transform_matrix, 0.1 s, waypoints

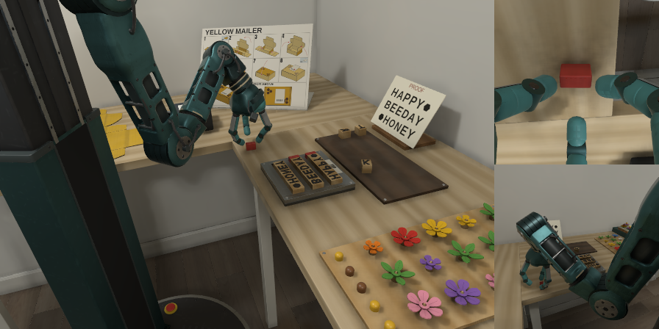R 244 311 886, -7 17 -98, -98 17 10, 39, tips 0 -28 152, 24 14 152, -24 14 152. Base. Camera 434 -594 1317, -19 85 -49, 98 17 -9
matrix: -0.181 -0.981 -0.067 0.244 -0.971 0.167 0.171 0.311 -0.157 0.096 -0.983 0.886; gripper: 0.039; thumb: 0.000 -0.028 0.152; index: 0.024 0.014 0.152; middle: -0.024 0.014 0.152
base: 0.000 0.000 0.000

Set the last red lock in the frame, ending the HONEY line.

matrix: -0.181 -0.981 -0.066 0.244 -0.970 0.167 0.174 0.313 -0.160 0.096 -0.983 0.880; gripper: 0.038; thumb: 0.000 -0.026 0.152; index: 0.023 0.013 0.152; middle: -0.023 0.013 0.152
